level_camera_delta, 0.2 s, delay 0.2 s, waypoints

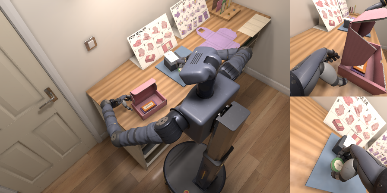R 142 1260 1113, 0 100 0, -59 0 81, 47, tips 15 15 124, 21 75 126, 4 77 126, -13 71 122, -27 72 109. L -235 1307 852, 64 77 -9, -14 0 -99, 72, tips 15 -4 124, 21 -90 125, 4 -90 126, -13 -91 121, -27 -93 108. Base. Camera 2184, -9 82 57, 99 11 0

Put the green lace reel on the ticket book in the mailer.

R487484458500501500486t501515498i499491499m500494499r500500500l500500500 L500500500500500500499t500500500i500501500m500500500l500500500 B500500500
